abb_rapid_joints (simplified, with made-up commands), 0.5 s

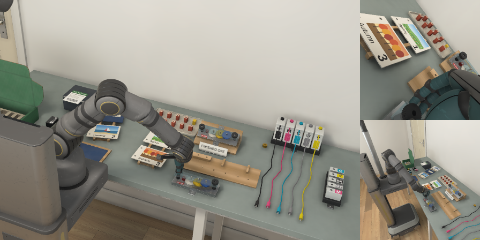R joints 92 34 26 109 36 40 -110, 296 -331 56, -1 0 -100, 98 21 -1, 16, tips 13 24 105, 20 53 105, 5 52 105. Torso joints 536. Base. Camera -949 -703 1166, 79 24 -56, 34 -94 7
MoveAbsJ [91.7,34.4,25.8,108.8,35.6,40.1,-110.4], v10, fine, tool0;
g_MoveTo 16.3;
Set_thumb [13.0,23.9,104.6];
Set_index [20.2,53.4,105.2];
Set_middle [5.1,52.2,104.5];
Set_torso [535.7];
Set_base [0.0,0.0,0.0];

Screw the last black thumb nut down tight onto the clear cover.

MoveAbsJ [111.7,31.6,54.8,129.9,66.7,-12.2,-94.1], v300, fine, tool0;
g_MoveTo 1.2;
Set_thumb [15.5,43.5,98.3];
Set_index [18.4,43.4,102.0];
Set_middle [4.9,46.6,102.3];
Set_base [0.1,-0.1,0.0];
